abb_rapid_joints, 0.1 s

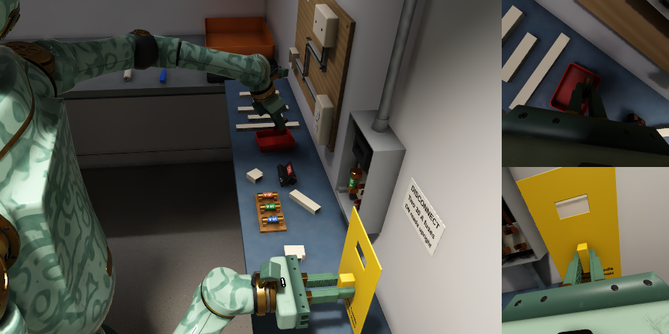R joints 12 20 -37 112 -41 -62 -91, 538 -183 139, 99 -17 0, -17 -99 -1, 15. L joints 80 51 -88 66 90 -64 -129, 633 430 78, 43 6 -90, 21 -98 3, 12. Torso joints 385. Base. Camera 275 -526 700, 21 76 -61, 96 -26 1
T_ROB_R: MoveAbsJ [12.5,20.0,-36.7,111.7,-41.0,-62.1,-91.0], vmax, fine, tool0;
T_ROB_R: g_MoveTo 14.8;
T_ROB_L: MoveAbsJ [80.2,50.6,-87.8,65.8,90.0,-64.1,-129.1], vmax, fine, tool0;
T_ROB_L: g_MoveTo 12.5;
Set_torso [384.9];
Set_base [0.0,0.0,0.0];

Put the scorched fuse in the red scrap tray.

T_ROB_R: MoveAbsJ [12.5,20.0,-36.7,111.7,-41.1,-62.1,-91.0], vmax, fine, tool0;
T_ROB_R: g_MoveTo 0.0;
T_ROB_L: MoveAbsJ [80.0,49.6,-87.4,62.5,92.0,-65.0,-131.7], vmax, fine, tool0;
T_ROB_L: g_MoveTo 0.0;
Set_base [0.1,0.0,0.0];
